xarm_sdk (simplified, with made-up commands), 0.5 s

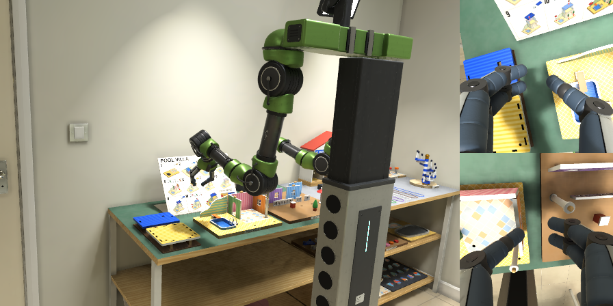R 544 -115 155, 1 -12 -99, 5 -99 12, 29, tips 0 -24 146, 12 22 146, -12 22 147. L 547 259 206, 50 6 -87, -29 -93 -24, 24, tips 0 21 145, 12 -20 146, -12 -19 146. Base. Camera -938 1119 680, 81 -56 -19, -56 -83 5
right.set_servo_cartesian([543.5, -115.5, 155.3, 173.1, -0.3, 2.7])
right.set_gripper_position(195)
right.move_thumb(0.0, -23.7, 145.5)
right.move_index(11.5, 22.4, 146.5)
right.move_middle(-11.5, 22.3, 146.5)
left.set_servo_cartesian([547.4, 259.0, 206.0, -164.7, -26.2, -24.3])
left.set_gripper_position(160)
left.move_thumb(0.0, 21.2, 145.3)
left.move_index(11.5, -19.7, 146.1)
left.move_middle(-11.5, -19.5, 146.2)
base.move(0.0, 0.0, 0.0)

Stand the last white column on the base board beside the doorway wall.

right.set_servo_cartesian([560.4, -169.5, 145.0, 174.5, 0.2, 9.4])
right.set_gripper_position(201)
right.move_thumb(0.0, -24.2, 145.5)
right.move_index(11.5, 22.8, 146.4)
right.move_middle(-11.5, 22.7, 146.5)
left.set_servo_cartesian([547.9, 258.2, 206.0, -164.7, -26.1, -24.4])
left.set_gripper_position(162)
left.move_thumb(0.0, 21.6, 145.2)
left.move_index(11.5, -19.8, 146.1)
left.move_middle(-11.5, -19.6, 146.2)
